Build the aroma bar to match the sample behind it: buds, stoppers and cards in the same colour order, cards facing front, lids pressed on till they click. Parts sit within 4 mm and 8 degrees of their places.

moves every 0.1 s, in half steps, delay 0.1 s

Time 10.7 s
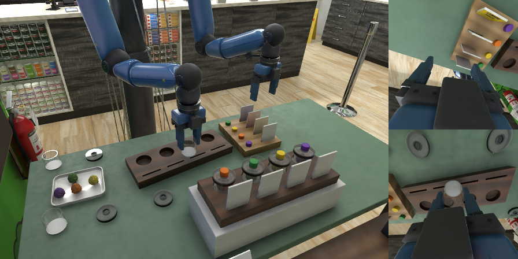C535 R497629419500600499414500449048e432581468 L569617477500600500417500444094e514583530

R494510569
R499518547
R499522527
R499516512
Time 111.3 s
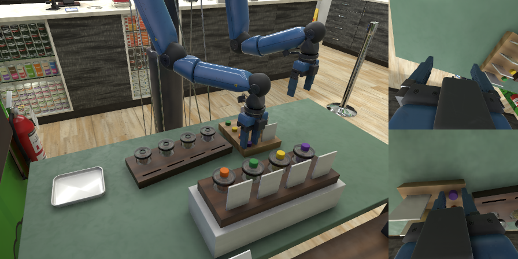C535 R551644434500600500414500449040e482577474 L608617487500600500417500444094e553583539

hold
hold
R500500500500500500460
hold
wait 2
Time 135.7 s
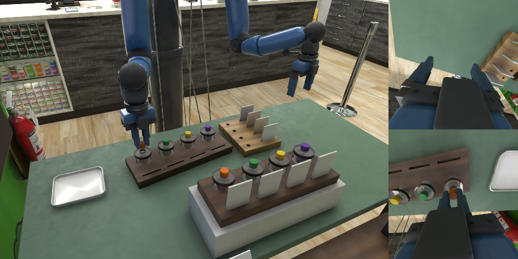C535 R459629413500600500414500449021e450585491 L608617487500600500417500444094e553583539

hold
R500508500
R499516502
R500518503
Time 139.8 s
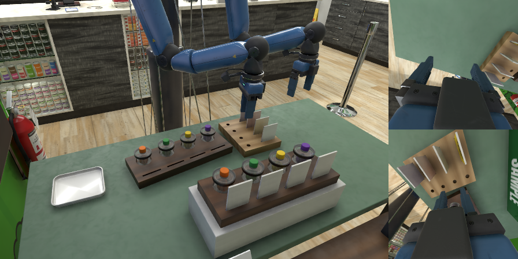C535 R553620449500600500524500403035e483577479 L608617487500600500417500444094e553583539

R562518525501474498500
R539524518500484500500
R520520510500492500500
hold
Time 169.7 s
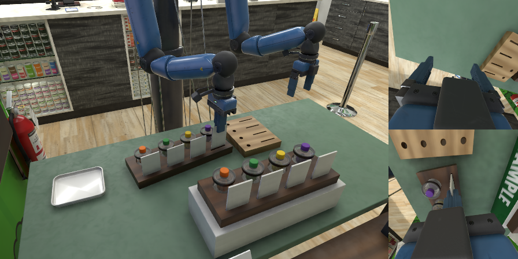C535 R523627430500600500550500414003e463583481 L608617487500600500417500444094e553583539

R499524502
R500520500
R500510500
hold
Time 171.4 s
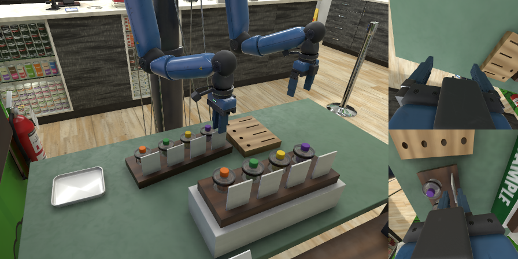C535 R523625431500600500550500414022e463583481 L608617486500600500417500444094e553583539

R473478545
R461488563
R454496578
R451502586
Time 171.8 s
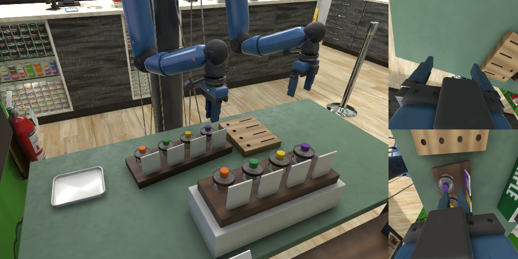C535 R516621442500600500550499414022e456585487 L608617486500600500417500444094e553583539

R451506583
R454506578
R458504571
R467504555
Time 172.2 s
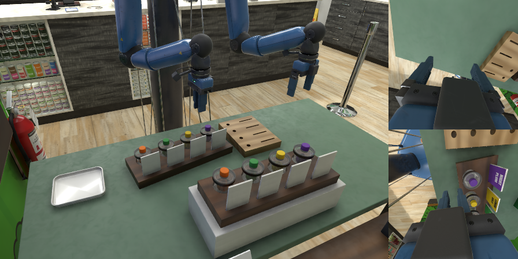C535 R506622460500600499550499414022e440584498 L608617487500600500417500444094e553583539

R478504538
R488502521
hold
hold
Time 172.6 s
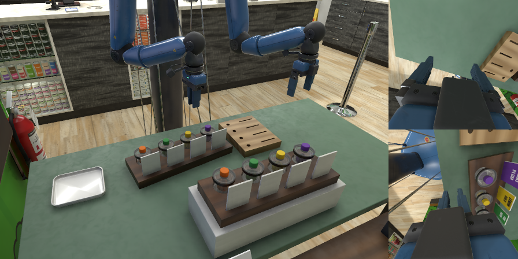C535 R501622467500600500550500414022e431583501 L608617487500600500417500444094e553583539

hold
hold
hold
hold
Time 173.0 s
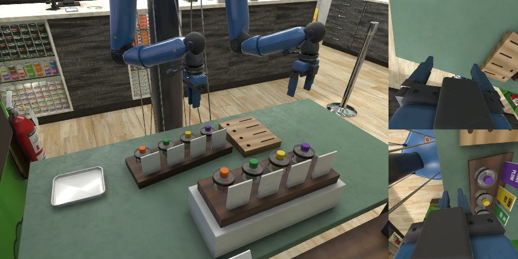C535 R501622467500600500550500414022e431583501 L608617487500600500417500444094e553583539

hold
hold
hold
hold
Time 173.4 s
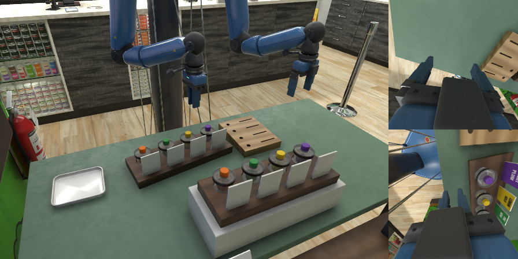C535 R501622467500600500550500414022e431583501 L608617487500600500417500444094e553583539

hold
hold
hold
hold
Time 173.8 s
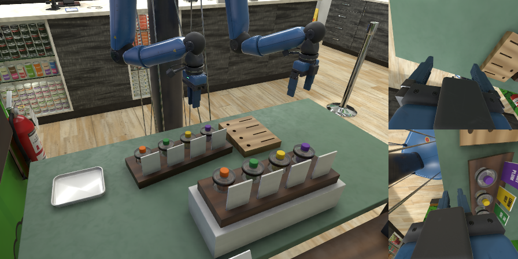C535 R501622467500600500550500414022e431583501 L608617487500600500417500444094e553583539

done
